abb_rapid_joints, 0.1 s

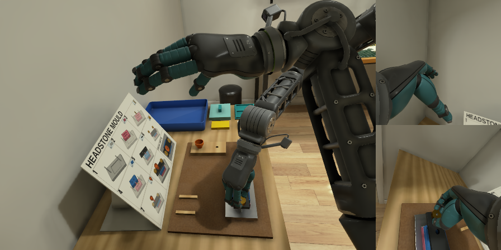R joints 34 43 -65 108 45 -48 5, 445 -73 900, 0 0 -100, 59 81 0, 19, tips 15 31 124, 24 66 125, 6 64 125, -11 43 56. L joints 37 5 -48 121 -41 -95 81, 558 29 1296, 80 -15 -57, -52 -64 -57, 96, tips 15 12 123, 21 -106 124, 4 -106 125, -13 -107 122. Torso joints 559. Camera 465 371 1435, 18 -83 -53, -98 -14 -13
T_ROB_R: MoveAbsJ [33.5,43.0,-65.5,108.1,44.7,-48.4,5.3], vmax, fine, tool0;
T_ROB_R: g_MoveTo 19.3;
T_ROB_R: Set_thumb [14.6,30.6,124.1];
T_ROB_R: Set_index [23.7,65.8,124.9];
T_ROB_R: Set_middle [5.6,64.1,124.8];
T_ROB_R: Set_ring [-10.5,42.5,56.2];
T_ROB_L: MoveAbsJ [37.0,4.5,-47.7,120.6,-40.9,-94.6,81.2], vmax, fine, tool0;
T_ROB_L: g_MoveTo 96.0;
T_ROB_L: Set_thumb [15.0,12.0,123.1];
T_ROB_L: Set_index [21.1,-105.7,124.2];
T_ROB_L: Set_middle [4.0,-106.2,125.3];
T_ROB_L: Set_ring [-12.6,-106.9,121.5];
Set_torso [558.8];

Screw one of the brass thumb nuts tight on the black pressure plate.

T_ROB_R: MoveAbsJ [24.5,38.4,-59.4,112.4,20.5,-59.2,34.2], vmax, fine, tool0;
T_ROB_R: g_MoveTo 4.4;
T_ROB_R: Set_thumb [17.1,42.6,120.9];
T_ROB_R: Set_index [22.5,60.1,123.4];
T_ROB_R: Set_middle [6.5,60.4,122.5];
T_ROB_R: Set_ring [-10.5,42.6,56.1];
T_ROB_L: MoveAbsJ [36.9,4.6,-47.7,120.6,-41.0,-94.5,81.3], vmax, fine, tool0;
